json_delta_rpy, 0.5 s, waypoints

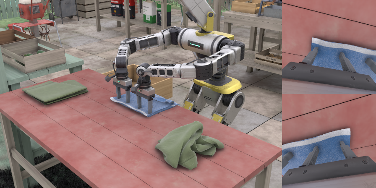R 511 -143 820, 0 1 -100, 5 -100 -1, 70. L 502 32 820, 1 1 -100, 5 -100 -1, 70. Base. Camera 1484 1305 1609, -55 -73 -40, -79 61 -3

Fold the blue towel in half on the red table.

{"right": {"position": {"x": -26.9, "y": -1.2, "z": -3.1}, "rotation": {"roll": 0.1, "pitch": 0.2, "yaw": 0.0}}, "left": {"position": {"x": -26.4, "y": -2.1, "z": -2.2}, "rotation": {"roll": 0.0, "pitch": 0.1, "yaw": 0.0}}, "base": {"forward": -0.1, "left": 0.0, "turn_left": 0.0}}
